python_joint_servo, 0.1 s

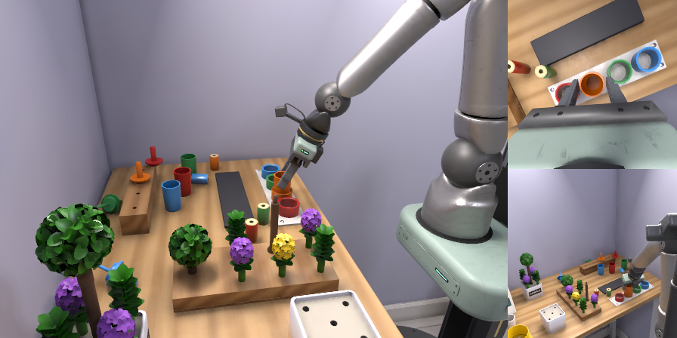R joints 5 3 -14 138 3 14 -3, 429 -135 64, 41 -14 -90, -33 -94 0, 51. Torso joints 440. Base. Camera 648 626 462, -17 -89 -43, -98 18 1
arm.servo_j([0.091, 0.049, -0.247, 2.403, 0.060, 0.241, -0.055])
arm.gripper.move(0.051)
torso.move(0.440)
base.move(0.000, 0.000, 0.000)

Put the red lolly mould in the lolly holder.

arm.servo_j([0.087, 0.034, -0.251, 2.397, 0.042, 0.261, -0.039])
arm.gripper.move(0.057)
